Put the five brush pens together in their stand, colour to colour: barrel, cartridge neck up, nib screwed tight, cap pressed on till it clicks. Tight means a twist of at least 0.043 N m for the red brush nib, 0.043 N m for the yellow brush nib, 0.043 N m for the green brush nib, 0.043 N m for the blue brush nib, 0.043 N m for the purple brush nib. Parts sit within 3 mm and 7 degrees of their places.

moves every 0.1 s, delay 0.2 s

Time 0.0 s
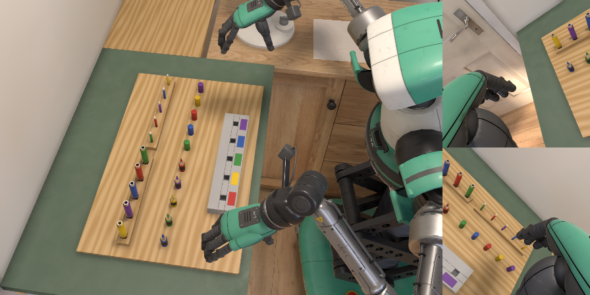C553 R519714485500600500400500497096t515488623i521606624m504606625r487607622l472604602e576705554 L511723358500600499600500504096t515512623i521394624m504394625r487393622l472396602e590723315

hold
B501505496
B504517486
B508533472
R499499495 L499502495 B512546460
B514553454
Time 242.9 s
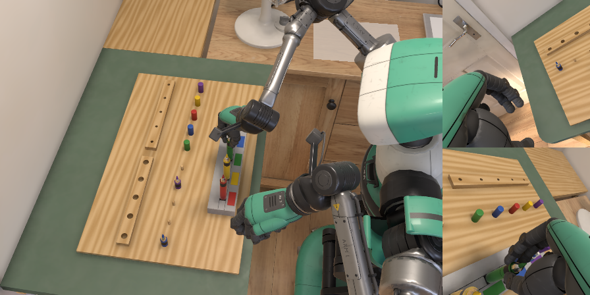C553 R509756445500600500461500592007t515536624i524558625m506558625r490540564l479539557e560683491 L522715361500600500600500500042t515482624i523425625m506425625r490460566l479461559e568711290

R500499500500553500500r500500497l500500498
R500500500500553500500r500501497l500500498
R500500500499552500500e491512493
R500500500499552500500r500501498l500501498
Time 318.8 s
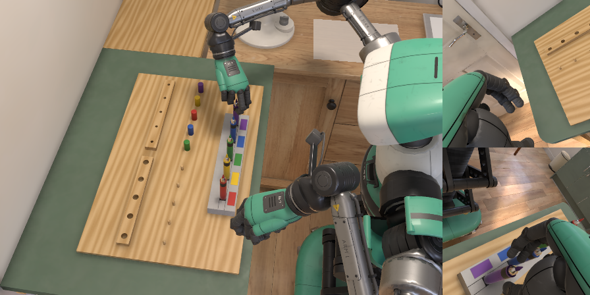C553 R514753476500600500542500409035t512522624i524571625m506574626r490541560l478540554e578701524 L522715361500600500600500500042t515482624i523425625m506425625r490460566l479461559e568711290

R500482499501450500500r500499504
R500487499500450499500e474493472
R500491499501456499500t501500500r500500501e483482471
R501495500501467500500e492476475
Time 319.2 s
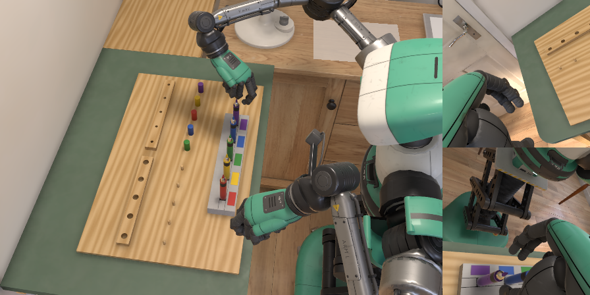C553 R514744476499600500586501449042t514519624i524575625m506575626r490540565l479539559e569698516 L522715361500600500600500500042t515482624i523425625m506425625r490460566l479461559e568711290

R501497500501479500500e498479481
R501499500500490500500
hold
hold
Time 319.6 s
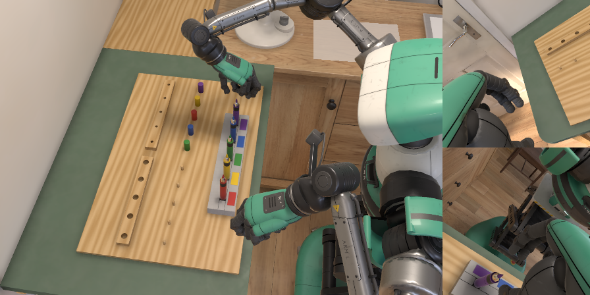C553 R514743476500600501599501488042t515519624i524575625m506575626r490540566l479539559e564691506 L522715361500600500600500500042t515482624i523425625m506425625r490460566l479461559e568711290

hold
hold
Rt500496501i499504501m500495498
Rt500487502i497514502m499482487
Rt500477500i495523500m499470468
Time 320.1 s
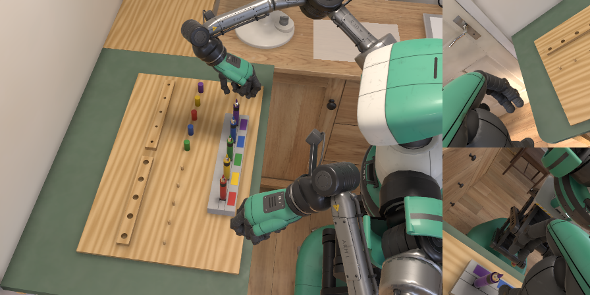C553 R514743476499600500599501489042t515519624i524575625m506575625r490540566l479539559e564690506 L522715361500600500600500500042t515482624i523425625m506425625r490460566l479461559e568711290

Rt500474498i494524498m500475458
Rt500481497i494517497m501487464
Rm501497484
Rm501498493
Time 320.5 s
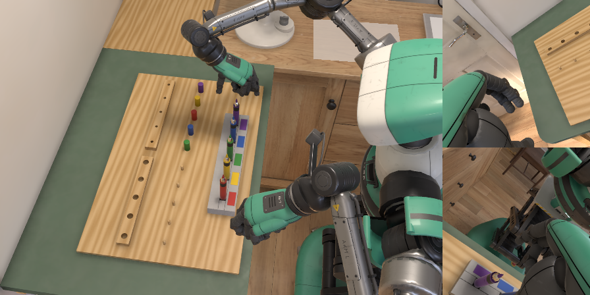C553 R514743476500600500599501488064t515494625i518601625m505545588r490540566l479539559e564690506 L522715361500600500600500500042t515482624i523425625m506425625r490460566l479461559e568711290

Rm500500496
hold
hold
R498500501500494500500t500506502i500498501e499493492
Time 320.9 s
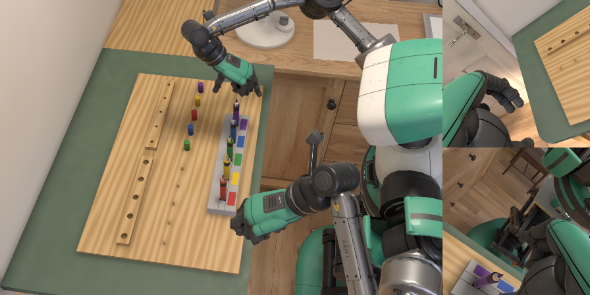C553 R514743476500600500599501488071t515488623i515604624m506543575r490540566l479539559e564690506 L522715361500600500600500500042t515482624i523425625m506425625r490460566l479461559e568711290

R495501501500487500500t500512501i500492501e497487484
R491503502501474500500t500515501i500488501e495484476
R487505504501463501500t500511500i500487500e493487475
R484508505501453501500t500510500i500489500e494493481
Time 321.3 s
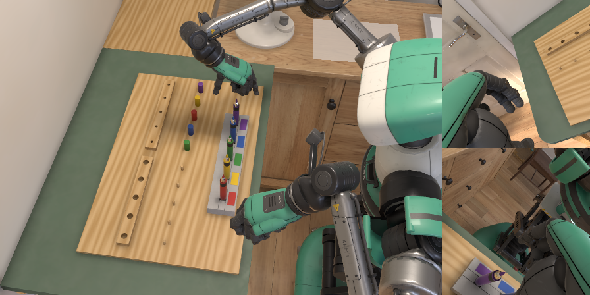C553 R513743477500600500600500501060t515496625i515598626m506544574r490540566l479539559e564688503 L522715361500600500600500500042t515482624i523425625m506425625r490460566l479461559e568711290

R482509506501448501500t500512500i500489500e497497490
R481510506501445500500t500512500i500488500e501497497
R481510506501444501500t500510500i500489500e506496504
R481510506501444501500t500502500i500497500e511495511
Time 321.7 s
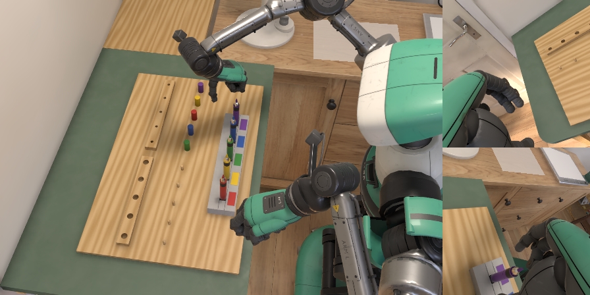C553 R506746479499600500578501562038t515510625i515583626m506544574r490540566l479539559e561684495 L522716361500600500600500500042t515482624i523425625m506425625r490460566l479461559e568711290

R481511506501444501500t501508499i501491499m500500498r500500498l500501499e514497518
R481511506501444501500t500501500i500498500m501500500r499500500l500500501e516504528
R481512506501443502500t500502499i500495499l500500501e517517539
R481514507501444502500t500499500i499502500m500500501r500500501l500500501e519525544
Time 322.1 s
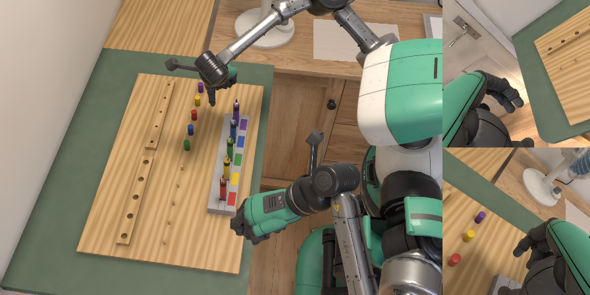C553 R498751482499600500511500599025t515519624i516573625m506544573r490540565l479539559e565683499 L522715361500600500600500500042t515482624i523425625m506425625r490460566l479461559e568711290

R480515507501444502500e522531545
R480515506501444502500e524531541
R482517506501445502500
R483519506501449502500
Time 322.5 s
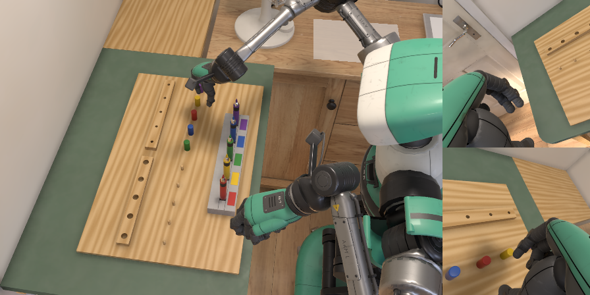C553 R490757484499600501437498578025t515519624i515574625m506544574r490540566l479539560e572691514 L522715361500600500600500500042t515482624i523425625m506425625r490460566l479461559e568711290

R485522506501456502500
R489520504500471502500
R495515502499486501500
R499509500499495501500
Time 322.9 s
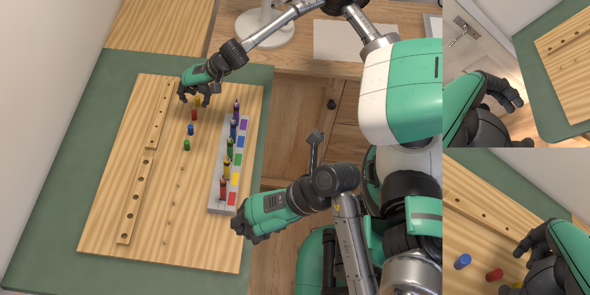C553 R483765486498600502402497522025t515519624i515574625m506544574r490540566l479539560e579702525 L522715361500600500600500500042t515482624i523425625m506425625r490460566l479461559e569711290

hold
hold
hold
R501505500t500503500i500498500
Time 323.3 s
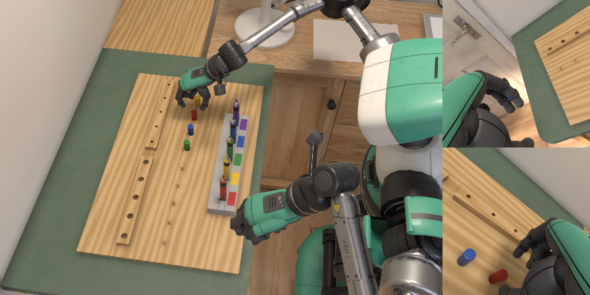C553 R483769487497600501401496514025t515519624i515574625m506544574r490540566l479539560e580705527 L522715361500600500600500500042t515482624i523425625m506425625r490460566l479461559e568711290

R501510500t500505500i500496500
R501514500
R501514500t500504500i500496500e498510502
R501512500t500504500i500496500e499511503
R500509500i500496500e500507502
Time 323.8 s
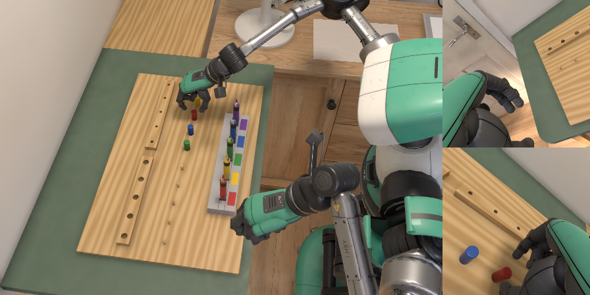C553 R483772487496600501401496515020t515523624i515571625m506544574r490540566l479539560e580707527 L522715361500600500600500500042t515482624i523425625m506425625r490460566l479461559e568711290

Rt500504500i500496500
Rt500504500i500496500
Ri500496500
Rt500504500i500496500
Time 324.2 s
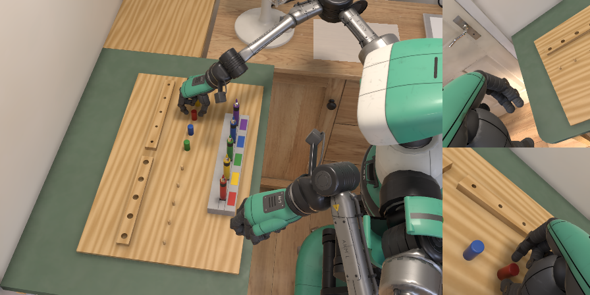C553 R483776487496600501401496514014t515526624i515567625m506544574r490540566l479539560e579710528 L522715361500600500600500500042t515482624i523425625m506425625r490460566l479461559e568711290

Rt499504500i500496500
R500499500i500495500
R500495500t499504500i500495500
R501488499t500501500i500499500
